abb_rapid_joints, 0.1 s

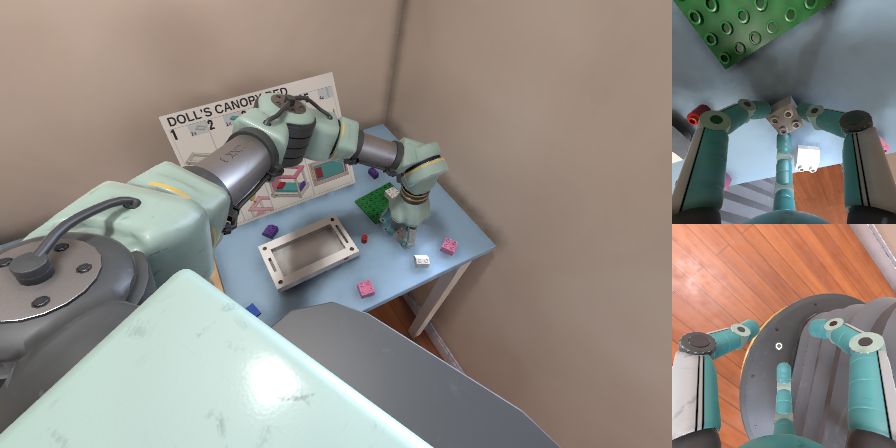R joints -9 14 -50 30 -142 49 94, -93 -237 426, -54 12 -84, 23 97 -1, 60, tips 0 -38 147, 33 19 147, -33 19 147. L joints 73 24 -102 73 -123 80 11, 548 153 802, 0 0 -100, 94 -33 0, 34, tips 0 24 146, 22 -12 146, -22 -12 146. Torso joints 434. Base. Head 34 54. Camera 85 41 1460, 49 33 -81, 56 -83 0
T_ROB_R: MoveAbsJ [-9.1,14.4,-49.9,30.1,-142.1,49.2,94.4], vmax, fine, tool0;
T_ROB_R: g_MoveTo 59.9;
T_ROB_R: Set_thumb [0.0,-37.6,146.8];
T_ROB_R: Set_index [33.0,19.0,146.8];
T_ROB_R: Set_middle [-33.0,19.0,146.8];
T_ROB_L: MoveAbsJ [73.0,24.0,-102.4,73.3,-122.8,79.6,10.9], vmax, fine, tool0;
T_ROB_L: g_MoveTo 33.5;
T_ROB_L: Set_thumb [0.0,24.2,146.0];
T_ROB_L: Set_index [22.1,-12.3,146.3];
T_ROB_L: Set_middle [-21.6,-12.3,146.1];
Set_torso [433.6];
Set_base [0.0,0.0,0.0];
Set_head [34.0,53.8];

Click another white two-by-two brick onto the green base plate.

T_ROB_R: g_MoveTo 60.2;
T_ROB_R: Set_thumb [0.0,-38.1,146.7];
T_ROB_R: Set_index [33.1,18.6,146.9];
T_ROB_R: Set_middle [-33.1,18.6,146.9];
T_ROB_L: MoveAbsJ [74.1,24.4,-102.4,74.4,-122.6,80.6,10.9], vmax, fine, tool0;
T_ROB_L: g_MoveTo 19.1;
T_ROB_L: Set_thumb [0.0,20.0,144.4];
T_ROB_L: Set_index [15.6,-9.3,143.6];
T_ROB_L: Set_middle [-15.1,-9.2,143.7];
Set_base [0.1,0.0,0.0];
